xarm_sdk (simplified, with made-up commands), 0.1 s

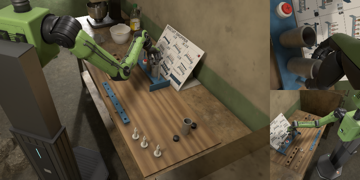R 517 -449 155, -36 -38 -85, 92 -30 -25, 45, tips 15 18 124, 24 78 125, 6 77 125, -10 40 66. Base. Camera -623 -697 969, 71 24 -66, 32 -95 0
arm.set_servo_cartesian([516.7, -449.1, 154.5, -163.6, 27.0, 79.7])
arm.set_gripper_position(398)
arm.move_thumb(15.3, 17.6, 124.2)
arm.move_index(23.6, 78.3, 125.4)
arm.move_middle(6.4, 76.7, 124.8)
arm.move_ring(-9.9, 40.5, 66.0)
base.move(0.0, 0.0, 0.0)

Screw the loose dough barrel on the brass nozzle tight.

arm.set_servo_cartesian([516.9, -449.2, 154.0, -164.7, 23.6, 69.0])
arm.set_gripper_position(396)
arm.move_thumb(15.1, 17.3, 124.2)
arm.move_index(23.6, 79.2, 125.4)
arm.move_middle(6.4, 75.1, 125.4)
arm.move_ring(-9.9, 40.5, 65.4)
base.move(-0.1, 0.0, 0.0)
